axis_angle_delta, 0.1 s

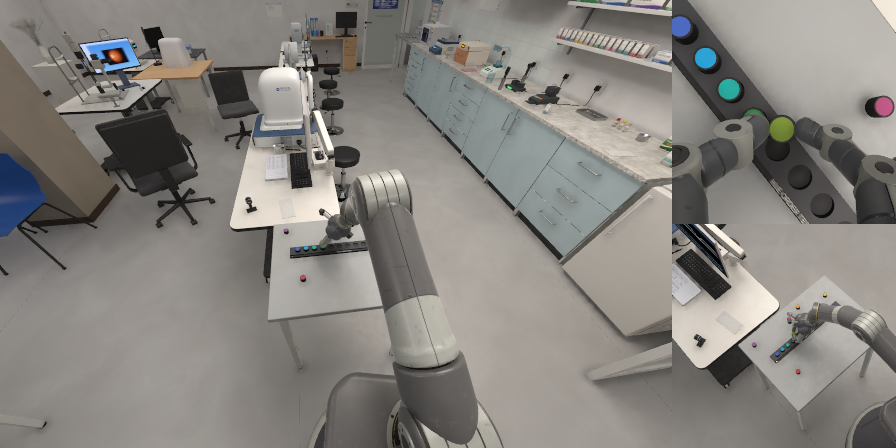R 738 255 69, 27 39 -88, 87 -48 6, 19, tips 0 -24 175, 30 106 171, 0 19 178, -30 105 171. Camera 20 162 898, 70 5 -72, 8 -100 0

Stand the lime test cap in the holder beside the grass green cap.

position: -1.0 -1.7 -1.2; rotation: 0.05 0.20 0.98 4.3; gripper: 0.5; thumb: 0.0 0.4 -0.1; index: 0.0 -0.1 0.0; middle: 0.0 -0.7 -0.2; ring: 0.0 -0.5 0.2
